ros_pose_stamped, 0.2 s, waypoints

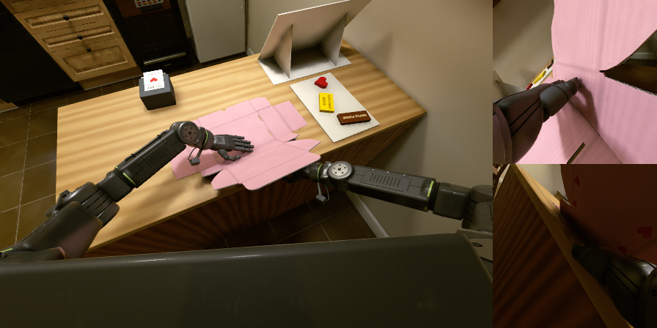R 414 -166 806, 18 27 -95, 53 79 32, 38, tips 44 74 63, 23 121 81, 4 129 86, -15 122 82, -32 104 71. L 489 32 838, 2 -14 -99, -15 98 -14, 38, tips 45 -74 62, 23 -121 81, 4 -129 86, -15 -121 83, -33 -104 71. Base. Head -4 61. Camera 119 -5 1463, 47 -3 -88, -6 -100 0
right_pose: {position: {x: 0.4141, y: -0.1664, z: 0.8060}, orientation: {x: 0.287, y: 0.944, z: 0.157, w: 0.047}}
right_gripper: {position: 0.0379}
right_thumb: {thumb_x: 0.0442, thumb_y: 0.0741, thumb_z: 0.0631}
right_index: {index_x: 0.0229, index_y: 0.1207, index_z: 0.0811}
right_middle: {middle_x: 0.0039, middle_y: 0.1285, middle_z: 0.0864}
right_ring: {ring_x: -0.0151, ring_y: 0.1222, ring_z: 0.0816}
right_little: {little_x: -0.0323, little_y: 0.1036, little_z: 0.0712}
left_pose: {position: {x: 0.4889, y: 0.0319, z: 0.8380}, orientation: {x: -0.074, y: 0.995, z: -0.069, w: 0.005}}
left_gripper: {position: 0.0383}
left_thumb: {thumb_x: 0.0447, thumb_y: -0.0740, thumb_z: 0.0617}
left_index: {index_x: 0.0228, index_y: -0.1207, index_z: 0.0813}
left_middle: {middle_x: 0.0039, middle_y: -0.1291, middle_z: 0.0858}
left_ring: {ring_x: -0.0148, ring_y: -0.1215, ring_z: 0.0825}
left_little: {little_x: -0.0327, little_y: -0.1043, little_z: 0.0707}
base: {forward: 0.0000, left: 0.0000, turn_left: 0.000}
head: {pan: -0.064, tilt: 1.073}

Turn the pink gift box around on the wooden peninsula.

right_pose: {position: {x: 0.4145, y: -0.1658, z: 0.8066}, orientation: {x: 0.286, y: 0.945, z: 0.155, w: 0.045}}
right_gripper: {position: 0.0387}
right_thumb: {thumb_x: 0.0441, thumb_y: 0.0741, thumb_z: 0.0631}
right_middle: {middle_x: 0.0038, middle_y: 0.1306, middle_z: 0.0835}
right_ring: {ring_x: -0.0151, ring_y: 0.1222, ring_z: 0.0815}
right_little: {little_x: -0.0324, little_y: 0.1038, little_z: 0.0710}
left_pose: {position: {x: 0.4883, y: 0.0319, z: 0.8384}, orientation: {x: -0.074, y: 0.995, z: -0.069, w: 0.006}}
left_gripper: {position: 0.0381}
left_thumb: {thumb_x: 0.0437, thumb_y: -0.0740, thumb_z: 0.0627}
left_index: {index_x: 0.0231, index_y: -0.1201, index_z: 0.0821}
left_middle: {middle_x: 0.0041, middle_y: -0.1312, middle_z: 0.0836}
left_ring: {ring_x: -0.0150, ring_y: -0.1235, ring_z: 0.0805}
left_little: {little_x: -0.0329, little_y: -0.1049, little_z: 0.0694}
base: {forward: -0.0004, left: 0.0005, turn_left: 0.000}
head: {pan: -0.062, tilt: 1.071}
